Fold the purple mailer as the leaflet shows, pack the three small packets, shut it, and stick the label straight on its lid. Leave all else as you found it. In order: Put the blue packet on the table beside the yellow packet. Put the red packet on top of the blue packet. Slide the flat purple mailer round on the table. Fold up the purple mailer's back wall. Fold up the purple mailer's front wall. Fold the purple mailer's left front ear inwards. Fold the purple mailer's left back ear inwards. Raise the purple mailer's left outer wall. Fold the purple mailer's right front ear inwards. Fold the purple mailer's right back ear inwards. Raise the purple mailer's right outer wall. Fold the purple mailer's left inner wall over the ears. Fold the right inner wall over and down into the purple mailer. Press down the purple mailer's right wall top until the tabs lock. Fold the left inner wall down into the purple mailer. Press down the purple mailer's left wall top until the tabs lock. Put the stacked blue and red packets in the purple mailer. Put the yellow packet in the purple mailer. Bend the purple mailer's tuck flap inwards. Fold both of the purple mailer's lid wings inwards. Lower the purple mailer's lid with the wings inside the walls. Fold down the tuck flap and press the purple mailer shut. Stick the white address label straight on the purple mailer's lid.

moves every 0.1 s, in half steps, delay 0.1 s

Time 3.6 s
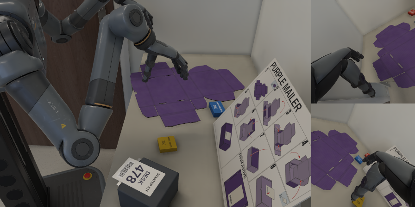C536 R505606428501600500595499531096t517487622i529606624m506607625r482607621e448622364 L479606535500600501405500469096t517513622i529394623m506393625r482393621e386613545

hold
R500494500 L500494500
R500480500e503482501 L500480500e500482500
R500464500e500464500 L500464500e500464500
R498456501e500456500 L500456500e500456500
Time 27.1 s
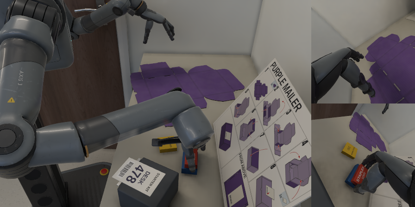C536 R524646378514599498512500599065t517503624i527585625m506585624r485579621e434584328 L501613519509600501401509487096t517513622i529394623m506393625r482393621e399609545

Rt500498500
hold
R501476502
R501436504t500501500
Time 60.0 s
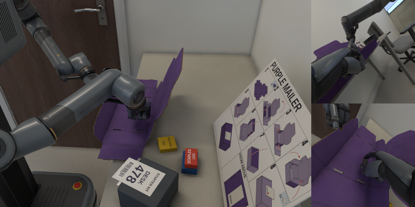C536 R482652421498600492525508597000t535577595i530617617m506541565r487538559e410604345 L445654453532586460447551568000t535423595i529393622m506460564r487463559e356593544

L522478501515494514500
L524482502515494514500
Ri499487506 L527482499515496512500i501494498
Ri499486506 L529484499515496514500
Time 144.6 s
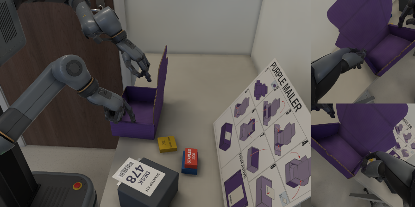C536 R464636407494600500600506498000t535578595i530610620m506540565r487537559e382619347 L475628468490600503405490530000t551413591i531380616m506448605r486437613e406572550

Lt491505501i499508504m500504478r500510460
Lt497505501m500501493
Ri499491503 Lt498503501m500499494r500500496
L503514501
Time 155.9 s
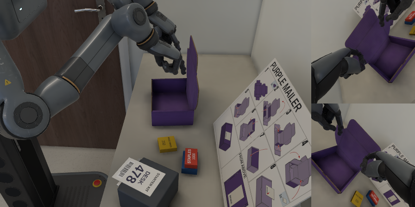C536 R507606425500600500596500527000t535578595i530610621m506540565r487537559e429585351 L506606479496599512404493528000t535423594i530390621m506460565r487463559e426549549

hold
hold
Rt500497503m500500501
Rt498482517i500499501m500499514r500498506
Rt493452530i500498502m500514543r501501531
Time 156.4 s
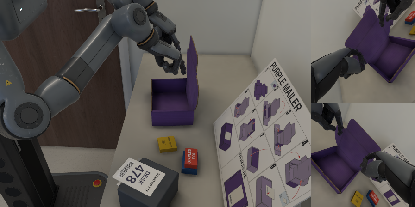C536 R507606425500600500596500527000t535577595i530610621m506540565r487537559e429586351 L506606479496599512404493528000t535423594i530390621m506460565r487463559e426549549

Rt487427526i500496503m500547556r499526556
Rt485433512m500559543r496562554
Rt488452498m500548517r495564531
Rt493476495m500524501r496545506
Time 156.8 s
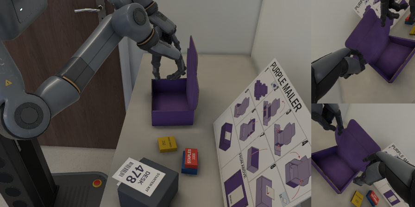C536 R507606426500600500596500527064t524511627i529606623m506577623r486559615e429586351 L506606479496599512404493528000t535423594i530390621m506460565r487463559e426549549

Rm500514499r498519498
Rr499508498
hold
Lt500501501
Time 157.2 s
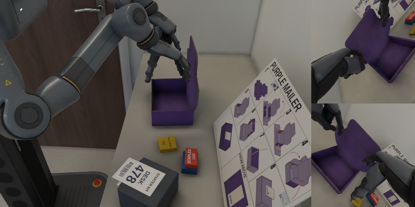C536 R507606426500600500596500527096t517488622i529604624m506605624r482605621e429586351 L506606479496599512404493528000t535423594i530390621m506460565r487463559e426549549

Rr500501500 Lt499511512i500501501m500501508r500501503
Lt495535526i500502502m500493534r501503519
Lt489570529i499504503m500468554r499480553
Lt486569518m500435549r496445558
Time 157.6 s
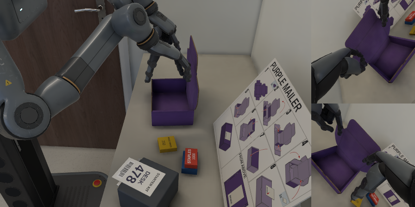C536 R507606426500600500596500527096t517487622i529604624m506607624r482607621e429586351 L506606479496599512404493528000t534434607i529390621m506462576r487465565e426549549

Lt486556502m500440526r494430539
Lt491531495r496453511
Lm500486499r498481499
Lr499491498
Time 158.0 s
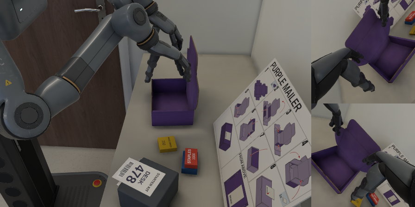C536 R507606426500600500596500527096t517487622i529604624m506607624r482607621e429586351 L506606479496599512404493528095t518507623i529394623m506398625r483402623e426549549

hold
hold
Lr500498500
R501514485500504500500t500512502i500495501m500494500r500495500 L492510513497500497500t500488502i500504501m500505500r500505500
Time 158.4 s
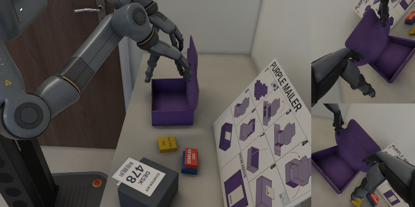C536 R507606426500600500596500527096t517487622i529604624m506607624r482607621e429586351 L506606479496599512404493528096t517513622i529394624m506393625r482394621e426549549

R505540452500514500500i499490501m500489500r501489500 L478530541492498488500t500482502i499510501m500511500r501511500
R508560425500520500500i499490500m500488500r501488500 L464544563488496483500t500483502i499511501m500511500r501512500
R510566418501522497500t500506500i499493499m500495500r500495500 L460548569485498482500t500487500i499512500m500511500r501512500
R514564417499522498500i500500499m500495500r500495500 L460550569485498482500t500488500i499511500m500511500r501512500
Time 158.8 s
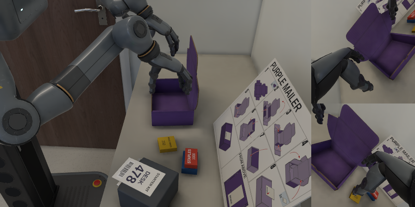C536 R508614416499600500598501519081t517498624i528594626m506597624r483597621e423586347 L502611486503600506404502527078t517498624i528404625m506402625r483403621e415547554

R522556414500522500500i500501500m500498500 L463552570485498482500t500487500i499511500m500512500r501512500
R531546411500522500500i500499500m500497500 L470542555489498485500t500492500i499512500m500512500r501512500
R540536408499522498500i500499500e495490480 L484522529t500495500i499511500m500512500r501512500
R549524407499524498500e507488483 L496506508i499510500m500511500r500505500
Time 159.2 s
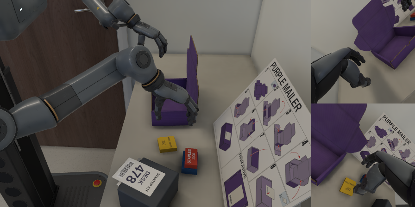C536 R513626397500600500600500502075t517502623i528593625m506593624r483593621e415586342 L495621500516599496405517525051t517484624i527418625m506416625r484418621e396545557

R553516408500524500500 Lt500498500i499505500m500506500r500505500
R545510428500518500500 Lt500498500i500503500m500504500r500503500
R522504465 Lt500497500
Lt500496499i500504499m500502499
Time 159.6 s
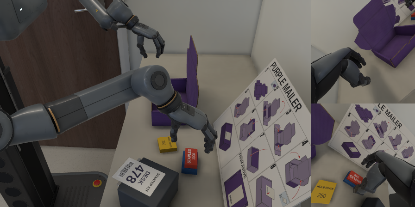C536 R523631378500600501599500485074t517502623i528592625m506592624r483592621e418584339 L495622501517598496405517525039t517482624i526427625m506426625r485426621e395546556

Lt500499500i500501500
Lt500499500
Li500498500m500499500
L502500499i500499500
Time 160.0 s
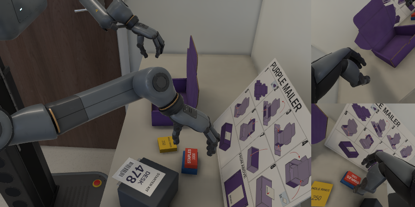C536 R523630377500600500599500485074t517502623i528592625m506592624r483592621e418583339 L494622501517598496405518525035t517479624i526428625m506428624r485427621e395546556

R498498501 L502500499
R496496499 L502502499
R496498499
hold
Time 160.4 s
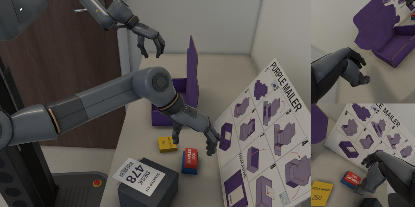C536 R523630377500600500599500485074t517502623i528592625m506592624r483592621e417583339 L495622501517598496405517525035t517479624i526427625m506427624r485427621e395546556

hold
R498528501500498500500t499503500i500499500m500498500r500498500
R496558501500494500500t499506500i500496500m500495500r500495500
R496568501500492500500m500495500
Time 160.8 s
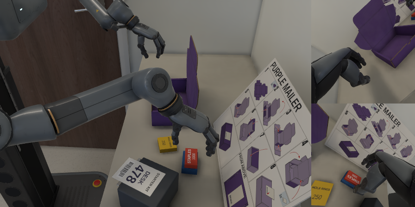C536 R523633377500600500599500486073t517502623i528592625m506592624r483592621e417584339 L495623501517598496405517525035t517479624i526427625m506427624r485427621e395546556

R498566501500494500500i500496500m500496500r500496500
R497558499t500503500i500499500m500499500
R497544499t501507500i500497500m500498500
R498524501t500501500i500499500m500499500
